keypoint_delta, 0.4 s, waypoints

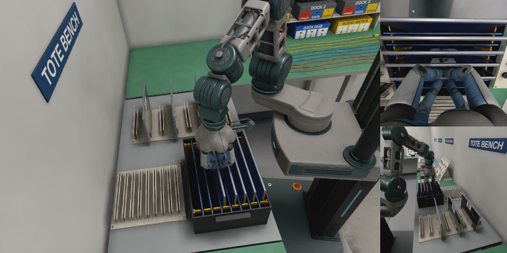R 37 642 489, 4 100 -1, -62 1 -79, 12, tips 0 -16 156, 15 0 157, 0 16 157, -16 0 156. Base. Camera 795, -5 70 71, 100 7 0

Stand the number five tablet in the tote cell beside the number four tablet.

R501501500503500506496500496t500498500i502500500m500502500r498500500 B500500500
